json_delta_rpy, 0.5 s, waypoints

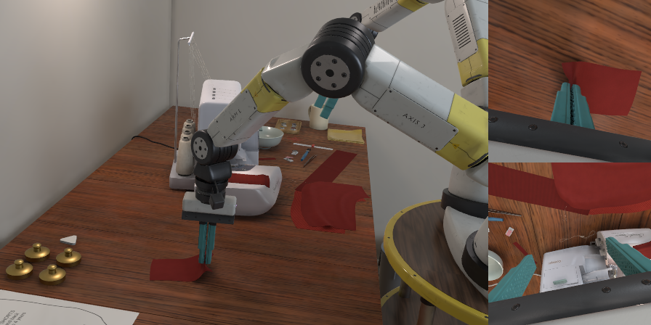R 462 -612 246, 33 7 -94, -20 98 0, 110. L 668 3 40, 3 0 -100, 99 14 3, 3. Camera 435 1094 682, 14 -93 -35, -98 -17 7

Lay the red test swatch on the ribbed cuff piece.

{"right": {"position": {"x": -0.2, "y": 0.3, "z": 0.3}}, "left": {"position": {"x": 13.2, "y": -62.5, "z": 150.0}, "rotation": {"roll": 1.6, "pitch": -10.3, "yaw": 0.8}, "grip": 0.05}}
